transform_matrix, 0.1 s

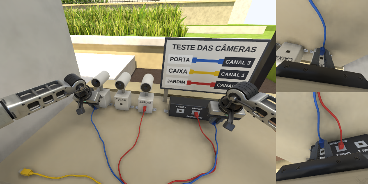R 559 -307 56, 38 -6 -92, 14 99 0, 15. L 627 272 56, 47 -4 -88, 9 100 0, 15. Base. Camera 130 7 442, 86 6 -50, 8 -100 0
right matrix: -0.915 0.138 0.379 0.559 0.126 0.990 -0.056 -0.307 -0.384 -0.004 -0.923 0.056; gripper: 0.015
left matrix: -0.875 0.094 0.475 0.627 0.084 0.996 -0.043 0.272 -0.477 0.003 -0.879 0.056; gripper: 0.015
base: 0.000 0.000 0.000

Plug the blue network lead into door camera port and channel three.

right matrix: -0.916 0.121 0.382 0.561 0.111 0.993 -0.050 -0.307 -0.385 -0.003 -0.923 0.053; gripper: 0.000
left matrix: -0.871 0.110 0.478 0.628 0.098 0.994 -0.052 0.272 -0.481 0.002 -0.877 0.053; gripper: 0.000
